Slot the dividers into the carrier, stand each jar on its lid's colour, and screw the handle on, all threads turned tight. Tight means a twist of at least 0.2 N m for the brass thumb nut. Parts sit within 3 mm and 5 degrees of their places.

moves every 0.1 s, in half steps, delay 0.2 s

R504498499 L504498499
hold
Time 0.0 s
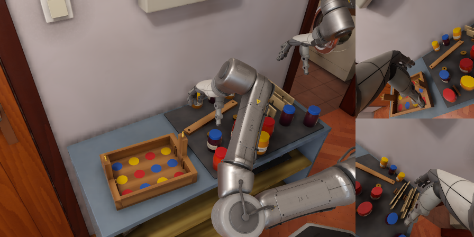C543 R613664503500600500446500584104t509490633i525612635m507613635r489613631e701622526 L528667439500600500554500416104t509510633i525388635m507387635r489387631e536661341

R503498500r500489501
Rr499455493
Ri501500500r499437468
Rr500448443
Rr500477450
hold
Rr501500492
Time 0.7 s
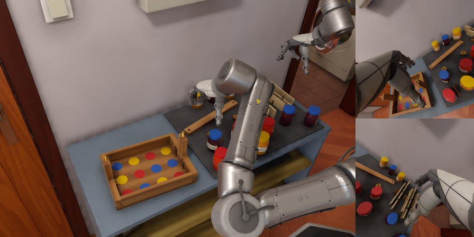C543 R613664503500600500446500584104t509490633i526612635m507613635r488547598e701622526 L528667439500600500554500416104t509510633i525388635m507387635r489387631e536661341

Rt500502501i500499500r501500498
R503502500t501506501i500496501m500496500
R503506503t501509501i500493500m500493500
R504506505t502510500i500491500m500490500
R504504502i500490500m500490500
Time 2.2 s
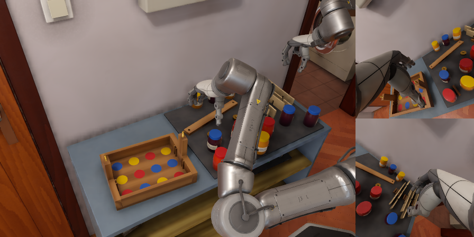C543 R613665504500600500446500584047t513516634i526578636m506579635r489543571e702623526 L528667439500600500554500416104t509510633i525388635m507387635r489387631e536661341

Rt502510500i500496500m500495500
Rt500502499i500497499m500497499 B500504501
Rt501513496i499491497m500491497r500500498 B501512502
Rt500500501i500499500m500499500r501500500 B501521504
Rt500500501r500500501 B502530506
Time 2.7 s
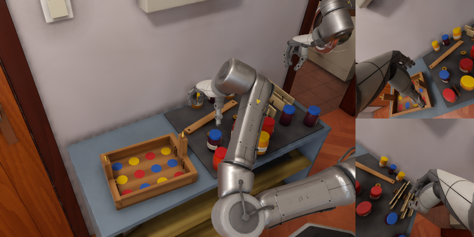C543 R613665504500600500446500584019t515531634i526567635m506567635r489543571e701623526 L527667439500600500554500416104t509510633i525388635m507387635r489387631e536661340

Rt500498502r500500501 B502539508
Rt501510497i499496498m500496498r500500499 B502547510
Rt500502500i500501500m500501500r499500500 B503552511
Rr500500501 B503557512
Rr500500501 B503561513
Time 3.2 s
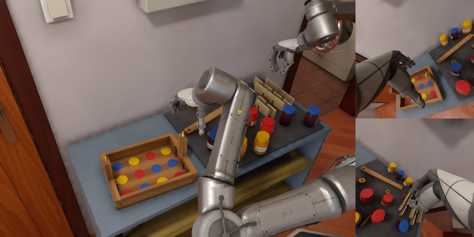C543 R595665493500600500444500583012t516536634i525564635m506564635r489543571e682623517 L511667426500600500556500417104t509510633i525388635m507387635r489387631e522661328

B503564513
B503565513
B503564513
B503563513
B503560513
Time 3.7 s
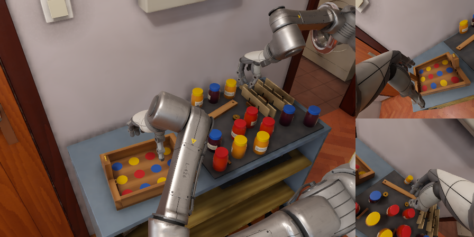C543 R561665472500600500440500580015t516535634i526566635m506566635r489543572e648623500 L480667401500600500560500420104t509510633i525388635m507387635r489387631e496661303

B503556512
B503551511
B502544509
L506496501 B502536507
B502528506
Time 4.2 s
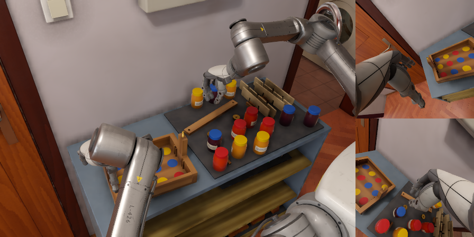C543 R530665450500600500437500577015t516535634i526566635m506566635r489543572e616623483 L452667375500600500563500423104t509510633i525388635m507387635r489387631e473661279

B501519504
B500509502
hold
hold
hold
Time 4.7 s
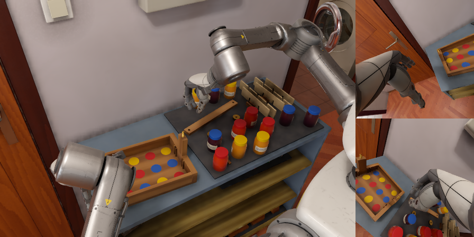C543 R517665440501600500435500576015t516535634i526566635m506566635r489543572e602623475 L441667364500600500565500424104t509510633i525388635m507387635r489387631e464661268

hold
hold
hold
hold
hold
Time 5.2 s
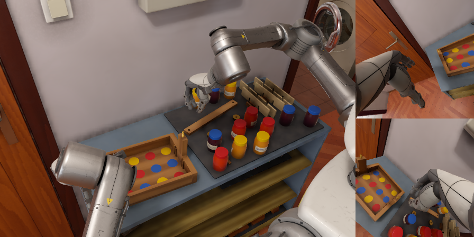C543 R517665440500600500435500576015t516535634i526566635m506566635r489543572e602623475 L441667364500600500565500424104t509510633i525388635m507387635r489387631e464661268

E490500
E465500
E432500
E402500
E387500
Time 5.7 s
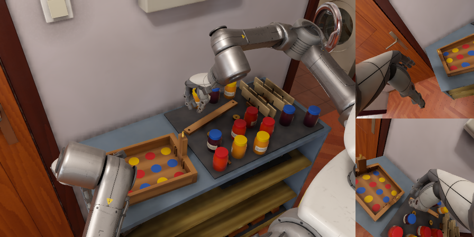C543 R517665440500600500435500576015t516535634i526566635m506566635r489543572e602623475 L442667364500600500565500424104t509510633i525388635m507387635r489387631e464661268

E390500
E412500
E445500
L503498499
hold
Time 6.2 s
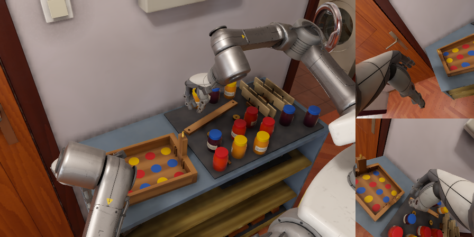C543 R517665440500600500435500576015t516535634i526566635m506566635r489543572e602623475 L442667364500600500565500424104t509510633i525388635m507387635r489387631e464661268

hold
hold
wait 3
R503500497497500501500
R503504491491500501500
R505510481482500502500e504514506
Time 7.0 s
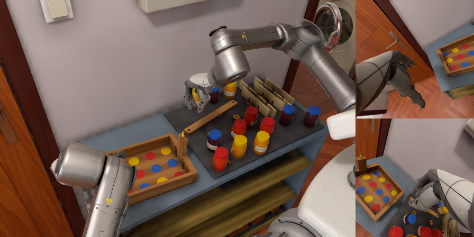C543 R517665440500600500435500576015t516535634i526566635m506566635r489543572e602623475 L442667364500600500565500424104t509510633i525388635m507387635r489387631e464661268

R506514470475500504500e509520510
R509516463466500505500e514528514
R511516453455500507500e521538518
R513510445446502508500e527544520
R515502440436506507500e529546519
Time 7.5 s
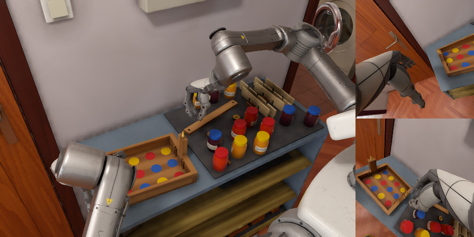C543 R518668433498598481435513575015t516535634i526566635m506566635r489543572e604627477 L441667364500600500565500424104t509510633i525388635m507387635r489387631e464661268

R515488435427510508500e535554521
R515470435417516506500e539560521
R517452442409520505500e546564519
R513432458401526504500e555574520
R509412482393532502500e560576517
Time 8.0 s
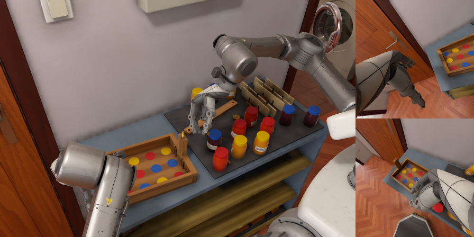C543 R520667417490575435437546563015t516535634i526566635m506566635r489543572e613639482 L441667364500600500565500424104t509510633i525388635m507387635r489387631e464661268

R506396513386536497500e562572512
R501390549379542493500e566578507
R498392595373548488500e576580502
R496408641370550483500e580578497
R500438683365552479500e580578491
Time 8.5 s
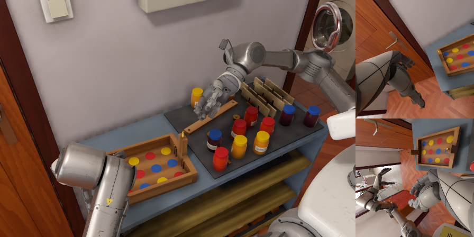C543 R520639412460484410451587506015t516535634i526566635m506566635r489543572e629656486 L442667364500600500565500424104t509510633i525388635m507387635r489387631e464661268

R507478715362556476500e588576485
R521526735363558474500e590566479
R537570734370558472500
R552606716381554470500
R563628684396548471500
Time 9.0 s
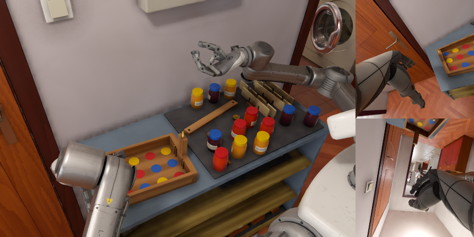C543 R519625466424435502451556433015t516535634i526566635m506566635r489543572e652672483 L442667364500600500565500424104t509510633i525388635m507387635r489387631e464661268

R571642651406544470500e564520476
R579644624417540470500e559514477
R584634598424536470500e552508479
R587600583432532476500e543504481
R585566571440528483500e531504486
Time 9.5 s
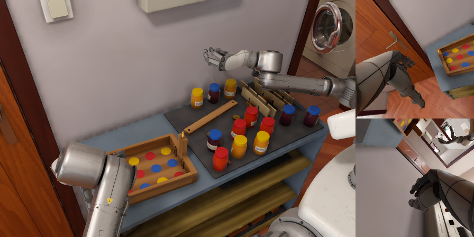C543 R536661515430496571428505430015t516535634i526566635m506566635r489543572e671678477 L442667364500600500565500424104t509510633i525388635m507387635r489387631e464661268

R581534557447522487500e526500488
R573512539452514491500e520500490
R565500519455506496500e518500492
R558496504458502498500e515500493
R553492489460496498500e516500491
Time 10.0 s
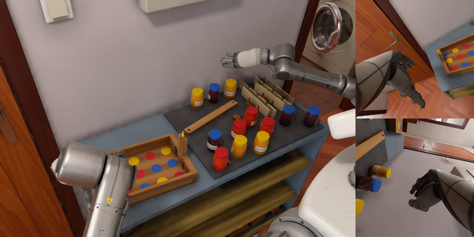C543 R556679532448542575415485449015t516535634i526566635m506566635r489543572e681678473 L442667364500600500565500424104t509510633i525388635m507387635r489387631e464661268

R554490479463492497500e519498490
R568496471464490493500e526490488
R582506466468490484500e531490484
R591516467473490475500e529488485
R589524472479492471500e526488486
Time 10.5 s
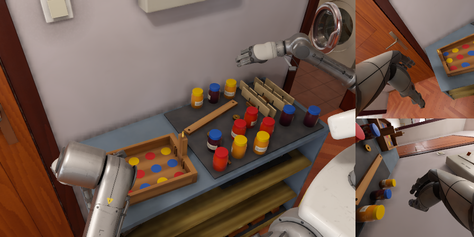C543 R573680529448569550416469455015t516535634i526566635m506566635r489543572e688677469 L442667364500600500565500424104t509510633i525388635m507387635r489387631e464661268

R581524476482496472500e524488487
R573520480486496474500e519486490
R562516480487496476500e513484494
R552512485490498480500e510488495
R540508489493500485500e508492496
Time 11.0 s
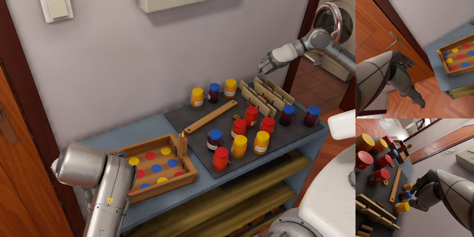C543 R596686521463587532413479455015t516535634i526566635m506566635r489543572e696674464 L442667364500600500565500424104t509510633i525388635m507387635r489387631e464661268

R527504491496500488500e503496499
R515500495e500498500
R505500498
hold
hold
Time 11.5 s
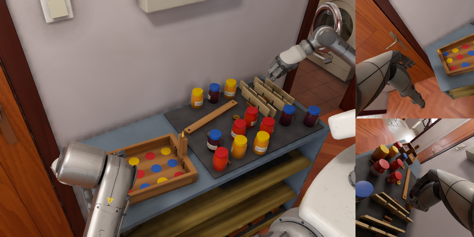C543 R606688518473592527412488454015t516535634i526566635m506566635r489543572e699672463 L442667364500600500565500424104t509510633i525388635m507387635r489387631e464661268

hold
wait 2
R499498496
hold
hold
R491510514 L486502491500508500500
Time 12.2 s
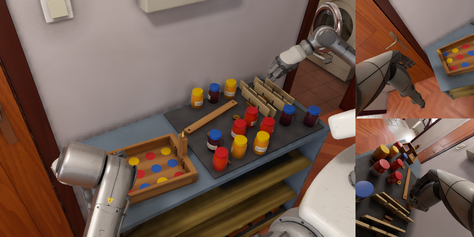C543 R606688518473593527412488455015t516535634i526566635m506566635r489543572e699672463 L442667364500600500565500424104t509510633i525388635m507387635r489387631e464661268

R482522532 L469506485500516500500
R470534549 L452510479500522500500
R464544559500498500500 L441510474500526500500
R461550567 L437510473502530501500
R460550570 L439510474502530501500
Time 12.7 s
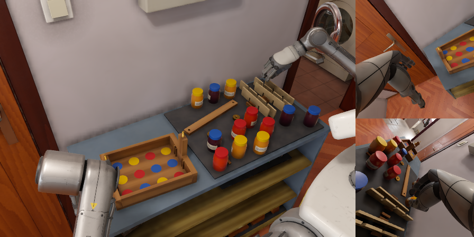C543 R601694526473593526412488454015t516535634i526566635m506566635r489543572e693675466 L434668361500600500554499416104t509510633i525388635m507387635r489387631e465664267

R460550570 L451508476499524502500
R460550569 L466506481499516502500
R464552566 L484502490500508500500
R465550562
R474542548
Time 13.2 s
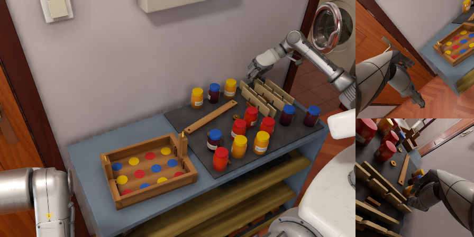C543 R590709545473593525412487453015t516535634i526566635m506566635r489543572e672682475 L421671356500600500535500406104t509510633i525388635m507387635r489387631e465667267

R482532532 L503498497499500502500
R493516514
hold
R503498499
hold
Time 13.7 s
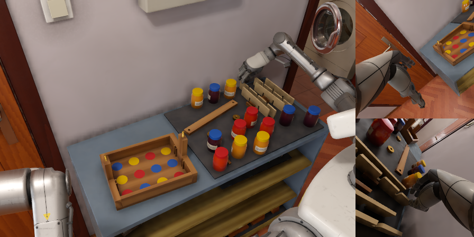C543 R584717555473593526412487454015t516535634i526566635m506566635r489543572e657683480 L421671356500600500534500406104t509510633i525388635m507387635r489387631e465667267

hold
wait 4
R503504499
R503512499
R503524499
R503532499
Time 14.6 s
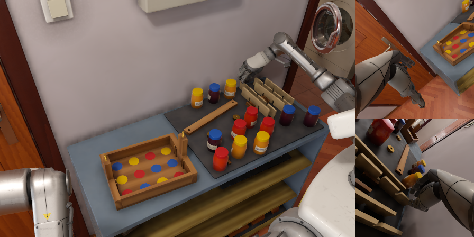C543 R584718555473593526412488454015t516535634i526566635m506566635r489543572e657683479 L421671356500600500534500406104t509510633i525388635m507387635r489387631e465667267

R503526499
R503514499
R501504498
hold
hold
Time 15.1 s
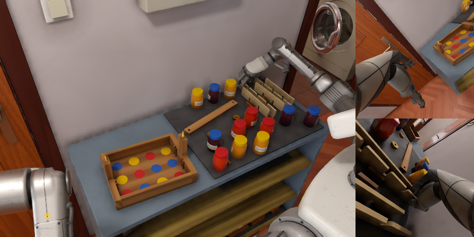C543 R585724555473593526412488454015t516535634i526566635m506566635r489543572e656686479 L421671356500600500534500406104t509510633i525388635m507387635r489387631e465667267

hold
R500500500505500493500t500503500i500497500m500497500
R498500499507500488500t501504500i500495500m500496500
R498498499505500491500i500495500m500495500
Rt501504500i500495500m500495500
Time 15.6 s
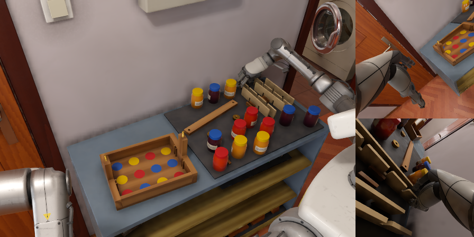C543 R585725555475593527412490454014t516536634i526566635m506566635r489543572e656686479 L421671356500600500534500406104t509510633i525388635m507387635r489387631e465667267

Ri500495500m500495500
Rt500501500i500495500m500495500
Rt500504499i499498499m500498499
Rt501513495i498494497m500495496r500500497
Rt502522491i497491495m499491494
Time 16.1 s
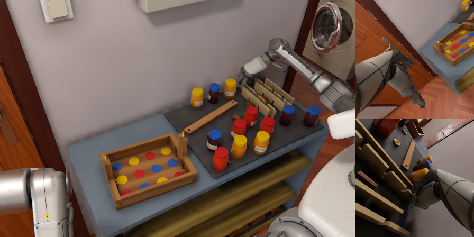C543 R584725555479593529412494453004t517539635i526559636m507559636r489543572e656685479 L421671356500600500534500406104t509510633i525388635m507387635r489387631e465667267

Rt502523490i498489495m499490494r500500497
R501496496t502522491r500500497 L503496497
R501492496t502521491m500490495r500500497
R501478498t502521491r500500497
R501458498t502521491r500501497
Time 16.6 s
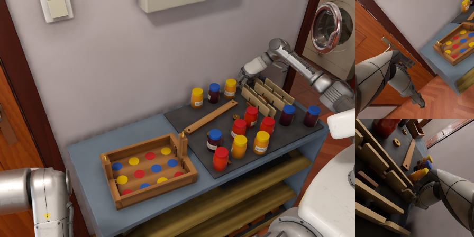C543 R584725555479593529412495453001t517542633i526558635m506559634r489544568e656685479 L421671356500600500534500406104t509510633i525388635m507387635r489387631e465667267

R503430499t502521491r500501497
R501408498t502521491r500501497
R494394494498502499500t502521491r500501497e495450513
R486394486498506499500t502521492e498452512
R464410470498516499500t502521492r500501498e502470507
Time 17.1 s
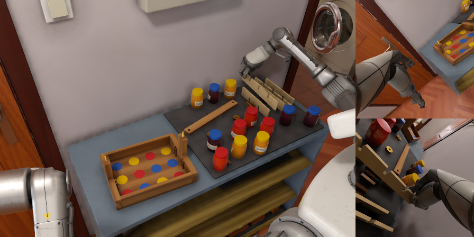C543 R584708555479593530412495454001t517542633i526558635m507559634r489545562e657680480 L421671356500600500534500406104t509510633i525388635m507387635r489387631e465667267

R440428455498524499500t502521491r500501499
R424448441500530500500t502522491
R418462434499534502500t502522491 L501500498
R417474430499536502500t502521491
R418478428497536501500t502521491
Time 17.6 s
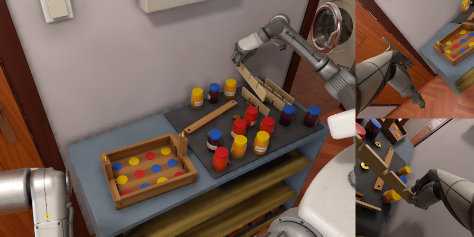C543 R570689545486594533404496472001t517542633i526558635m507559634r489546560e658673482 L421671355500600500534500406104t509510633i525388635m507387635r489387631e465667267

R418482426497536501500t502521491
R419482424499536502500t502521491
R422482421499536502500t502521491
R425480420497536501500t502521492
R427482420497536501500t502521492
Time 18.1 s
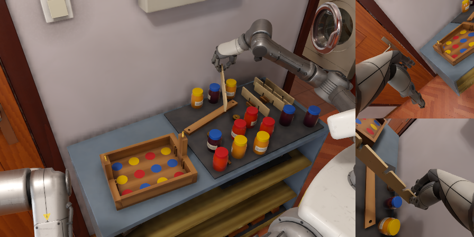C543 R548683525498594535400495506001t517542633i526558635m507559634r489546560e649676483 L421671355500600500534500406104t509510633i525388635m507387635r489387631e465667267

R427484418497536501500t502521491
R429484415497536501500t502522491
R431482414500536500500t502522491
R436482413500538500500t502521491
R438482412497538501500t502521491
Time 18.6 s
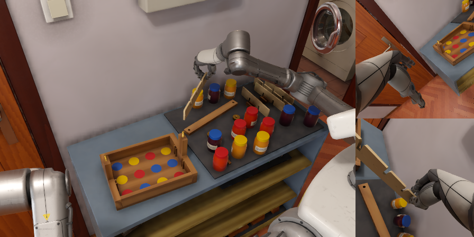C543 R528679503508594532408495539001t517542634i526558635m507559634r489546560e626677482 L421671355500600500534500406104t509510633i525388635m507387635r489387631e465667267

R439482410497536501500t502521491e398456476
R441480411498536499500t502521491e410428478
R445480410500536500500t502521491e415412476
R447484406499536502500t502521492e417416466
R447488404497536501500t502521492e418404457
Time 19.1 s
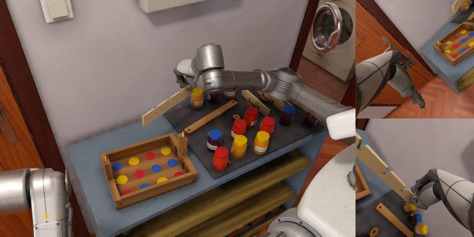C543 R513675481518595527425495566001t517542633i526558635m507559634r489546560e598667476 L420671355500600500534500406104t509510633i525388635m507387635r489387631e465667267

R449494405497536501500t502521492e425386449
R457512408499534504500t502522491e429406443
R462532416499530504500t502522491e431436437
R474564442497522501500t502522491e453466453
R487590470497512501500t502522491e472482471
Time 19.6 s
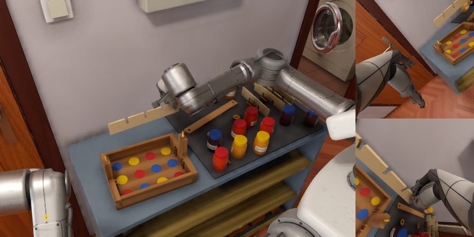C543 R497676453526595519453495588001t517542634i526558635m507559634r489546560e577641464 L420671355500600500534500406104t509510633i525388635m507387635r489387631e465667267

R500602489t502522491e488486485
R503598497t502522491e488486485
R504578499t502522491e490492488
R504556499t502522491e493510495
R503530499t502522491e494516498
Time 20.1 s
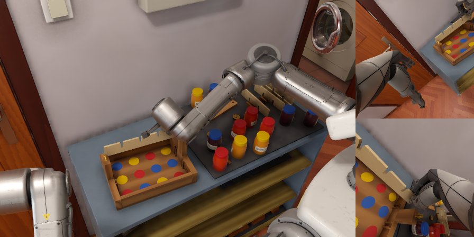C543 R495700447527595516461495592001t517542634i526558635m507559634r489546560e570634456 L421671356500600500534500406104t509510633i525388635m507387635r489387631e465667267

R503510499499500502500t502522491
Rt502522491
Rt502522491
Rt502522491
Rt502522491
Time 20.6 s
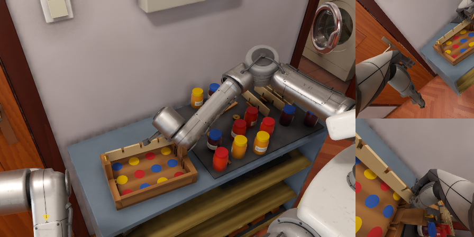C543 R495706447527595516461495592001t517542634i526558635m507559634r489546560e569635456 L421671355500600500534500406104t509510633i525388635m507387635r489387631e465667267

R504498501t502522491
Rt502522491
R504498501t502522491m499491496
Rt502522491
Rt502522491
Rt502522491
R504500499t502522491m499490495
